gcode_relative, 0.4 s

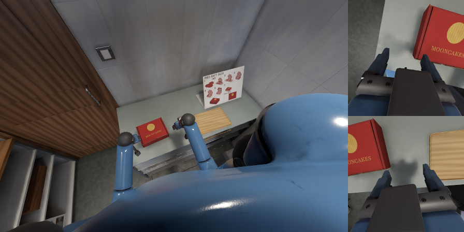R 451 -201 152, 38 3 -93, 7 -100 0, 80. L 452 137 137, 32 5 -95, 13 -99 -1, 79. Base. Camera 95 -25 897, 50 -19 -84, -35 -94 0

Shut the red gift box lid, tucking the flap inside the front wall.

T1 G91 G1 X0.2 Y-0.3 Z-0.1
T2 G91 G1 X-26.3 Y36.3 Z13.1 A-0.3 B-2.4 C-2.9 S80.1
